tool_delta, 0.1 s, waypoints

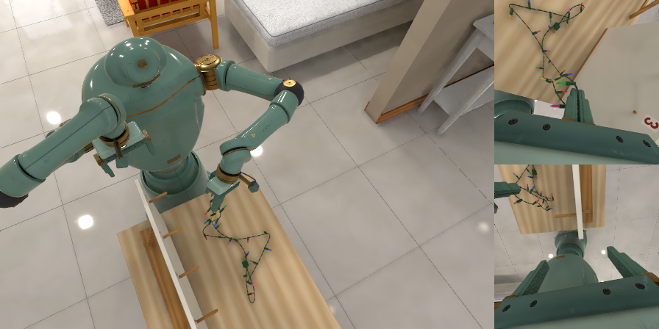R -301 776 436, 0 100 0, -82 0 -57, 110. L -79 940 370, -29 86 -42, -53 -51 -67, 1. Camera 1220, 2 88 48, 100 -2 0

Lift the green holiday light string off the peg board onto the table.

R500500500500500500500 L492476517505495508499
